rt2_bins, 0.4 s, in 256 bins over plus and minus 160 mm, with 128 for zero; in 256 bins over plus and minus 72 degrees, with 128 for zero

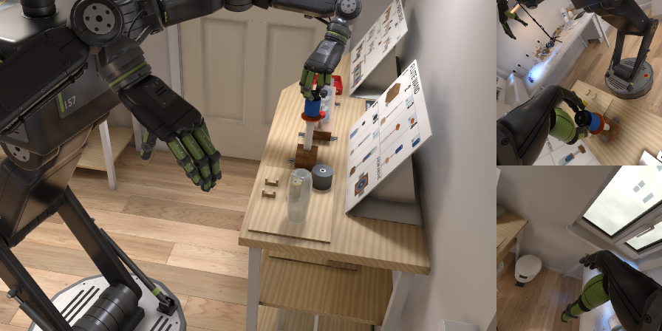R 461 -205 1203, 0 0 -100, 100 0 0, 96, tips 15 -12 123, 21 106 124, 4 106 125, -13 107 122, -28 104 102. L 474 437 1033, 0 0 -100, 23 97 0, 33, tips 14 -22 125, 24 -68 125, 6 -72 125, -10 -42 57, -22 -41 51. Base. Camera 786 -693 1623, -32 74 -59, 91 42 3

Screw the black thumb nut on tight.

0 127 128 128 128 128 128 0 128 128 128 128 128 128 128 128 128 128 128 128 128 128 128 128 127 130 128 128 202 156 129 126 128 128 128 128 128 131 128 128 128 131 128 128 131 128 128 128
